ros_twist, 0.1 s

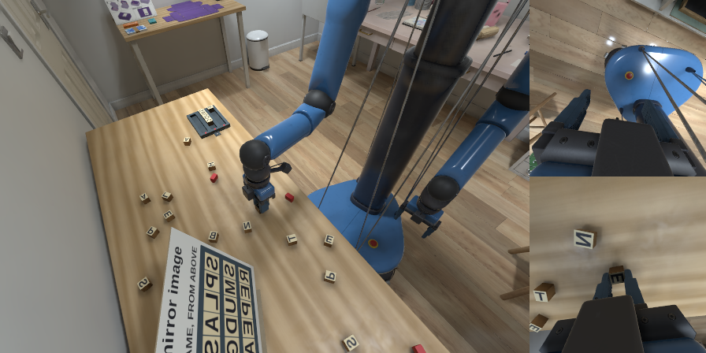R 510 -177 806, 0 0 -100, -21 -98 0, 25. L 134 211 625, 0 0 -100, -8 -100 0, 94. Base. Camera 777 141 1448, -43 -47 -77, -68 73 -6

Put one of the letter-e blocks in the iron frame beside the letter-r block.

right_twist: {linear: {x: 0.000, y: 0.000, z: 0.069}, angular: {x: 0.00, y: 0.00, z: 0.00}}
right_gripper: {position: 0.015}
left_twist: {linear: {x: 0.000, y: 0.000, z: 0.000}, angular: {x: 0.00, y: 0.00, z: 0.00}}
left_gripper: {position: 0.094}
cmd_vel: {linear: {x: 0.000, y: 0.000}, angular: {z: 0.00}}
